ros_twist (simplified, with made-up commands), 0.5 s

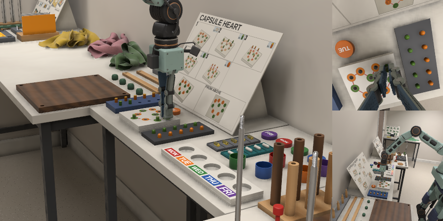R 588 -105 44, 0 -1 -100, -8 -100 1, 7. Base. Camera -197 -1340 535, 51 80 -32, 84 -54 0

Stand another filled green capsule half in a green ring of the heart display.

twist: {linear: {x: 0.000, y: 0.000, z: 0.000}, angular: {x: 0.00, y: 0.00, z: 0.00}}
gripper: {position: 0.022}
cmd_vel: {linear: {x: 0.000, y: 0.000}, angular: {z: 0.000}}
